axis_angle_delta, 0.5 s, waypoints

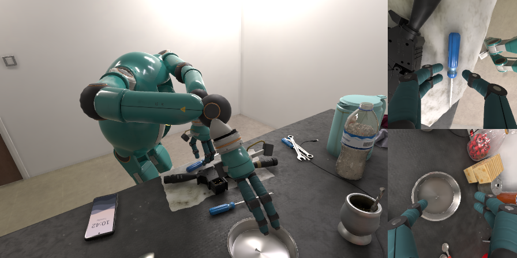R 591 -620 129, 43 -32 -84, 31 -83 47, 90, tips 0 -57 146, 12 50 146, -12 50 147. L 377 -288 34, -2 0 -100, -82 58 1, 36, tips 0 27 146, 12 -26 147, -12 -26 146. Camera 582 -973 493, -28 86 -42, 96 28 -8

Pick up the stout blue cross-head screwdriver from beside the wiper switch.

right position: 0.0 0.0 0.0; gripper: 5.6; thumb: 0.0 1.6 0.0; index: 0.0 -1.7 0.0; middle: 0.0 -2.1 0.0
left position: 0.0 0.0 -0.4; rotation: -0.62 -0.78 0.02 0.1; gripper: 3.6; thumb: 0.0 0.0 0.0; index: 0.0 0.0 0.0; middle: 0.0 -0.1 0.0
